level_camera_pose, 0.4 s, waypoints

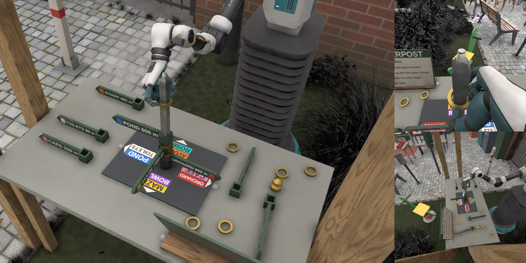R -68 855 917, 40 83 -40, -72 1 -69, 27, tips 16 18 107, 17 76 107, 6 45 62, -10 42 56, -22 42 51. Base. Camera 1187, 3 73 68, 100 -4 0
R483714479540583460428501431027t500500500i500500500m500500500r500500500l500500500 B500500500

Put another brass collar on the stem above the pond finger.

R483739479539583460428500430013t501510497i501490497m500499501l501500501
